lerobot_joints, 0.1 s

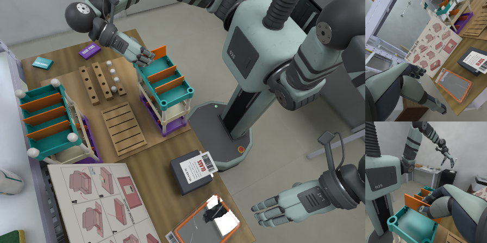R joints 113 19 64 58 -15 -106 -34, 444 -56 1097, -69 -7 -72, -23 97 12, 0, tips 12 33 105, 17 45 105, 3 45 105, -10 43 102. L joints 160 -3 -86 109 -76 -30 -19, 341 447 1118, 0 0 -100, -100 0 0, 81, tips 13 10 103, 18 -89 104, 3 -89 105, -11 -90 102. Torso joints 651. Base. Camera 575 385 1576, -24 -37 -90, -91 41 8
{"right_j1.pos": 113.4, "right_j2.pos": 18.5, "right_j3.pos": 64.3, "right_j4.pos": 57.6, "right_j5.pos": -15.4, "right_j6.pos": -105.9, "right_j7.pos": -33.6, "right_grip.pos": 0, "right_thumb_x.pos": 12.5, "right_thumb_y.pos": 33.0, "right_thumb_z.pos": 104.5, "right_index_x.pos": 17.2, "right_index_y.pos": 45.3, "right_index_z.pos": 105.2, "right_middle_x.pos": 3.3, "right_middle_y.pos": 44.8, "right_middle_z.pos": 104.7, "right_ring_x.pos": -10.3, "right_ring_y.pos": 42.9, "right_ring_z.pos": 102.1, "left_j1.pos": 160.2, "left_j2.pos": -2.9, "left_j3.pos": -86.0, "left_j4.pos": 109.0, "left_j5.pos": -76.2, "left_j6.pos": -30.4, "left_j7.pos": -18.7, "left_grip.pos": 100, "left_thumb_x.pos": 12.6, "left_thumb_y.pos": 10.3, "left_thumb_z.pos": 103.3, "left_index_x.pos": 17.7, "left_index_y.pos": -89.0, "left_index_z.pos": 104.3, "left_middle_x.pos": 3.3, "left_middle_y.pos": -89.5, "left_middle_z.pos": 105.3, "left_ring_x.pos": -10.6, "left_ring_y.pos": -90.1, "left_ring_z.pos": 102.1, "t1.pos": 651.0, "forward.pos": 0.0, "left.pos": 0.0, "turn_left.pos": 0.0}

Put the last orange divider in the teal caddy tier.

{"right_j1.pos": 113.4, "right_j2.pos": 18.7, "right_j3.pos": 64.0, "right_j4.pos": 58.1, "right_j5.pos": -15.7, "right_j6.pos": -105.5, "right_j7.pos": -33.6, "right_grip.pos": 0, "right_thumb_x.pos": 12.0, "right_thumb_y.pos": 39.2, "right_thumb_z.pos": 102.5, "right_index_x.pos": 17.8, "right_index_y.pos": 41.1, "right_index_z.pos": 103.4, "right_middle_x.pos": 3.4, "right_middle_y.pos": 43.7, "right_middle_z.pos": 104.3, "right_ring_x.pos": -10.1, "right_ring_y.pos": 41.4, "right_ring_z.pos": 101.5, "left_j1.pos": 160.2, "left_j2.pos": -2.9, "left_j3.pos": -86.0, "left_j4.pos": 109.1, "left_j5.pos": -76.2, "left_j6.pos": -30.4, "left_j7.pos": -18.7, "left_grip.pos": 100, "left_thumb_x.pos": 12.6, "left_thumb_y.pos": 10.3, "left_thumb_z.pos": 103.3, "left_index_x.pos": 17.7, "left_index_y.pos": -89.0, "left_index_z.pos": 104.3, "left_middle_x.pos": 3.3, "left_middle_y.pos": -89.5, "left_middle_z.pos": 105.3, "left_ring_x.pos": -10.6, "left_ring_y.pos": -90.1, "left_ring_z.pos": 102.1, "t1.pos": 651.0, "forward.pos": 0.0, "left.pos": 0.0, "turn_left.pos": 0.0}
